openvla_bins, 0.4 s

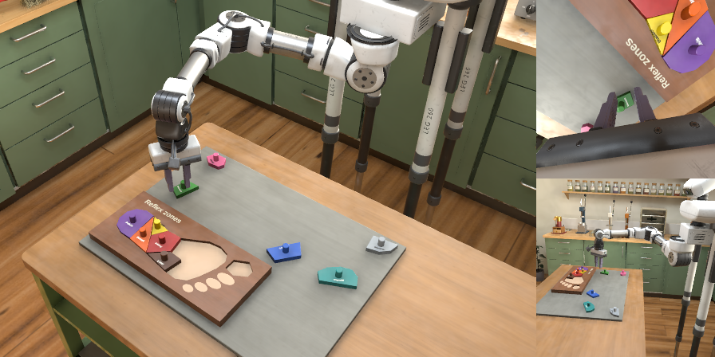R -216 13 1351, -2 75 66, -93 23 -28, 30. Base. Camera 1000, 1 -74 -67

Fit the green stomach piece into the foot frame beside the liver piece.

130 112 154 128 128 128 69 128 128 128
